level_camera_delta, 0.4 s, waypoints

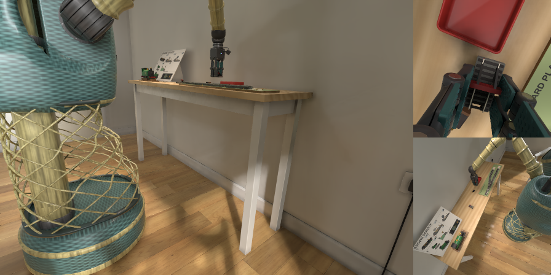R 61 -17 1301, 0 100 0, -72 0 -70, 31. Base. Camera 855, 1 29 96, 100 -4 0

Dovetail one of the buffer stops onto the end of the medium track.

R542499365499504501490 B500500500
